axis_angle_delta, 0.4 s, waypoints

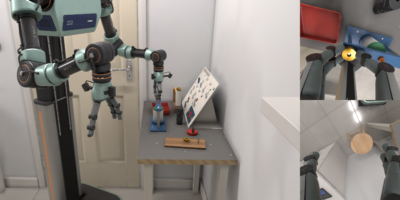R 492 -346 293, 0 0 -100, 0 100 0, 126, tips 0 -75 146, 12 74 147, -12 74 147. L 354 365 154, 0 0 -100, 61 -79 0, 21, tips 0 19 145, 12 -18 147, -12 -19 147. Base. Camera 1002 -1008 672, -43 84 -34, 89 46 0

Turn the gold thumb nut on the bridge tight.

right position: 0.0 0.0 0.0; rotation: 0.95 -0.31 0.02 0.1
left position: -0.2 -0.1 0.0; rotation: 0.00 0.00 -1.00 52.2; gripper: 0.5; thumb: 0.0 -1.2 -0.5; index: 0.0 1.0 -0.3; middle: 0.0 1.1 -0.3
base: 0.0 0.0 0.0
